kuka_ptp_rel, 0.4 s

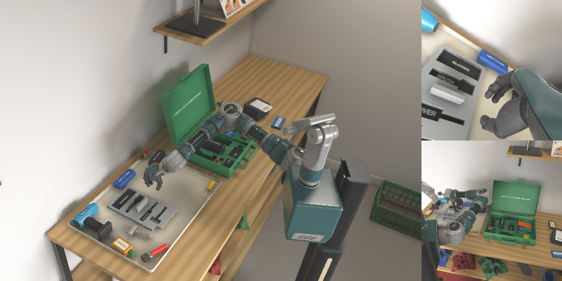R joints 101 41 -109 97 59 -78 96, 623 -184 101, 0 0 -100, 83 -56 0, 29, tips 14 25 124, 24 69 126, 6 69 125, -10 40 66, -21 39 60. Torso joints 623. Base. Camera 384 950 1284, 1 -78 -62, -100 -7 7

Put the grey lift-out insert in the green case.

PTP_REL {A1 -2.28, A2 -7.48, A3 1.54, A4 -8.98, A5 0.93, A6 4.90, A7 -7.00}
GRIP(29.3)
